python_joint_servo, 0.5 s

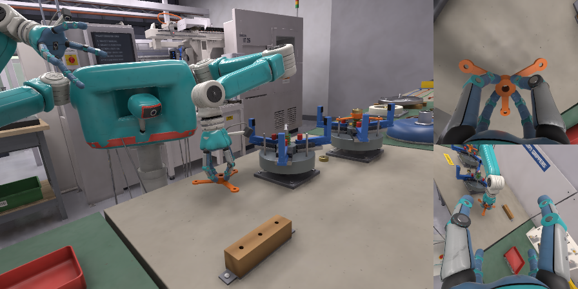R joints 65 41 -8 133 82 -87 127, 368 -80 399, 40 79 -46, 85 -51 -15, 126, tips 0 -73 123, 72 0 123, 0 72 123, -72 0 123. L joints 81 58 -84 112 -98 78 101, 443 222 71, 10 6 -99, 86 50 11, 27, tips 0 20 123, 20 0 123, 0 -21 123, -20 0 123. Torso joints 454. Base. Camera 1042 111 330, -95 17 -27, 20 98 -9
right.servo_j([1.131, 0.711, -0.138, 2.322, 1.439, -1.517, 2.217])
right.gripper.move(0.126)
right.move_thumb(0.000, -0.073, 0.123)
right.move_index(0.072, 0.000, 0.123)
right.move_middle(0.000, 0.072, 0.123)
right.move_ring(-0.072, 0.000, 0.123)
left.servo_j([1.419, 1.017, -1.460, 1.950, -1.707, 1.353, 1.771])
left.gripper.move(0.027)
left.move_thumb(0.000, 0.020, 0.123)
left.move_index(0.020, 0.000, 0.123)
left.move_middle(0.000, -0.021, 0.123)
left.move_ring(-0.020, 0.000, 0.123)
torso.move(0.454)
base.move(0.000, 0.000, 0.000)

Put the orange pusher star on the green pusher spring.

right.servo_j([1.130, 0.711, -0.138, 2.323, 1.438, -1.517, 2.218])
left.servo_j([1.547, 1.308, -1.379, 2.059, -1.470, 1.467, 1.668])
left.gripper.move(0.012)
left.move_thumb(0.000, 0.001, 0.113)
left.move_index(-0.005, -0.001, 0.109)
left.move_middle(0.000, 0.006, 0.108)
left.move_ring(0.006, -0.001, 0.109)
